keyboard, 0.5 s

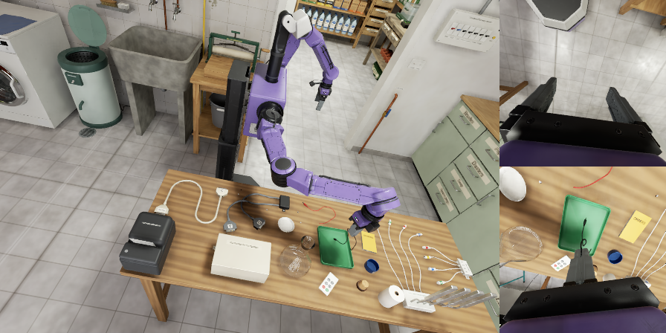R 516 787 468, -1 100 0, 94 1 35, 1. L 569 825 1389, 0 100 0, 11 0 99, 94. Base. Camera 1790, 11 72 68, 99 -16 0

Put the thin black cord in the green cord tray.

R> a9 f80 w28 x1
